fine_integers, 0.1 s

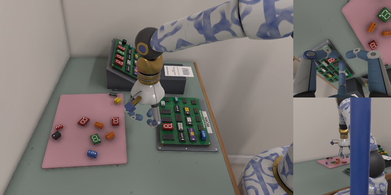R 502 -141 89, -2 1 -100, 50 -87 -1, 20, tips 0 -18 133, 16 9 132, -16 9 133. Base. Camera 526 374 594, -3 -78 -63, -100 -1 6
50189,-14109,8910,-30246,-8089,255,2042,0,-1834,13257,1571,921,13241,-1554,923,13275,0,0,0

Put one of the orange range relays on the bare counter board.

55810,-14119,7622,-30855,-5713,64,2023,0,-1839,13250,1576,934,13235,-1561,937,13270,-6,-2,-1
